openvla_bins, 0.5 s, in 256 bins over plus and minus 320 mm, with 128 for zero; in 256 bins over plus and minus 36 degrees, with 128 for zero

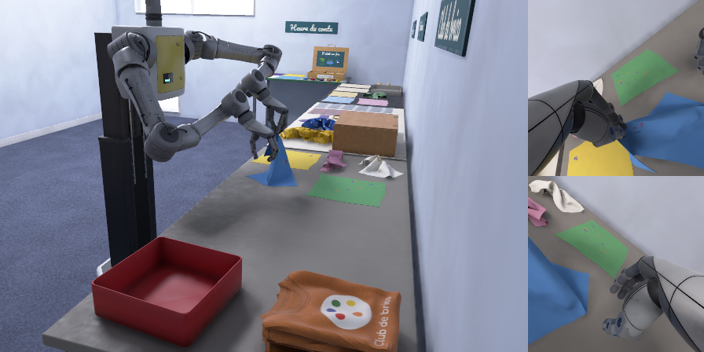R -1 -75 1619, -1 95 32, 95 11 -30, 44, tips 14 20 134, 26 81 136, 7 79 135, -11 80 131. L 56 -190 1794, 0 95 32, -96 -9 26, 0, tips 17 -44 135, 25 -52 135, 8 -54 136, -11 -52 132. Base. Camera 586, 3 -94 -33

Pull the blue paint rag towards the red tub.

130 143 140 128 136 131 106 128 129 128 128 127 128 128 128 128 128 129 128 128 128 128 128 128 128 0 128 128 128 128 128 128 128 128 128 128 128 128 128 128 128
